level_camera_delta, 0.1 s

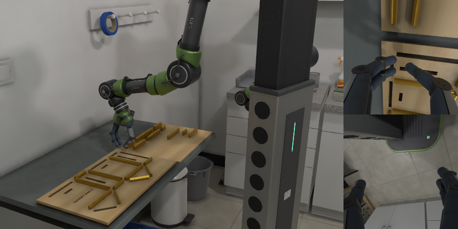R 432 680 1596, 19 96 -20, -65 28 70, 126, tips 0 -75 146, 12 74 147, -12 74 147. L -214 618 1455, -11 99 4, 89 12 -45, 16, tips 0 17 145, 12 -16 147, -12 -15 146. Base. Camera 1484, 0 32 95, 100 1 0

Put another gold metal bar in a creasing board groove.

R500500500i500500500m500500500 L545502569501499498501t500499500i500500500m500500500 B500500500
